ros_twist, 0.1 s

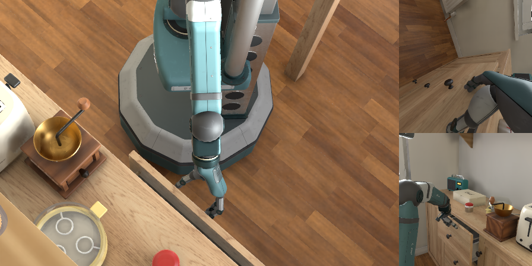R 77 559 794, 52 23 -82, -70 67 -26, 83, tips 15 -2 125, 22 96 125, 8 95 124. Camera 203 972 2379, -9 -34 -93, -100 6 7

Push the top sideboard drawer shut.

twist: {linear: {x: 0.073, y: 0.065, z: 0.000}, angular: {x: 0.00, y: 0.02, z: -0.12}}
gripper: {position: 0.084}
thumb: {thumb_x: 0.000, thumb_y: 0.000, thumb_z: 0.000}
index: {index_x: 0.000, index_y: 0.000, index_z: 0.000}
middle: {middle_x: 0.000, middle_y: 0.000, middle_z: 0.000}
